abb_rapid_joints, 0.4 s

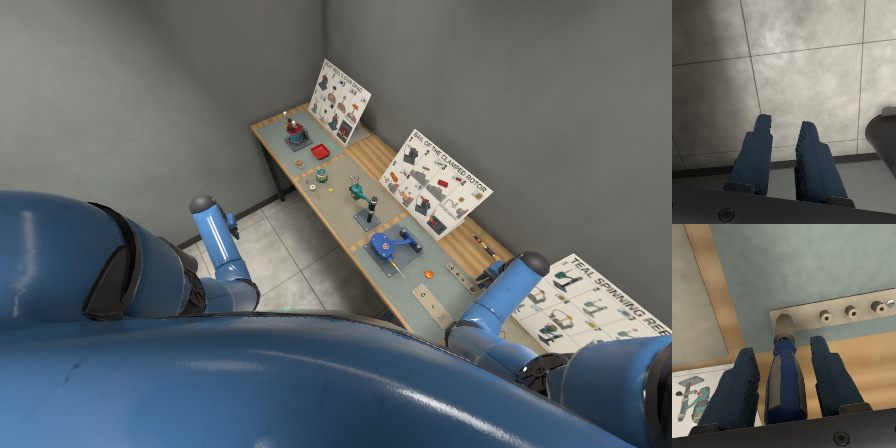R joints 39 12 81 0 -93 3, 413 -488 100, 0 -1 -100, 68 74 -1, 44. L joints 43 9 91 0 -99 -13, 381 496 132, 0 0 -100, -50 86 0, 23. Torso joints 830. Base. Camera 94 14 936, 47 10 -88, 21 -98 0
T_ROB_R: MoveAbsJ [39.1,11.6,81.2,-0.3,-92.5,3.5], vmax, fine, tool0;
T_ROB_R: g_MoveTo 44.2;
T_ROB_L: MoveAbsJ [43.0,8.7,90.8,0.1,-99.4,-12.8], vmax, fine, tool0;
T_ROB_L: g_MoveTo 23.1;
Set_torso [830.2];
Set_base [0.0,0.0,0.0];

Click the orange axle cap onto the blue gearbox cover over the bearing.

T_ROB_R: MoveAbsJ [39.1,11.6,88.9,-0.3,-100.2,3.5], vmax, fine, tool0;
Set_base [0.0,0.2,0.0];
